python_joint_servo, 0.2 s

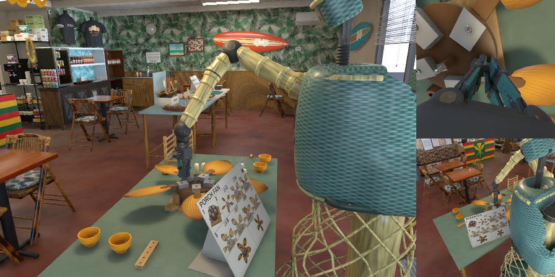R joints 121 21 25 104 -61 -37 -7, 723 -176 894, -1 1 -100, 85 -53 -1, 9. Torso joints 725. Base. Camera 266 1191 1491, 22 -94 -27, -97 -23 -2
arm.servo_j([2.109, 0.372, 0.441, 1.820, -1.060, -0.653, -0.125])
arm.gripper.move(0.009)
torso.move(0.725)
base.move(0.000, 0.000, 0.000)

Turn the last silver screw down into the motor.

arm.servo_j([2.138, 0.304, 0.359, 1.809, -0.928, -0.590, 0.267])
arm.gripper.move(0.000)
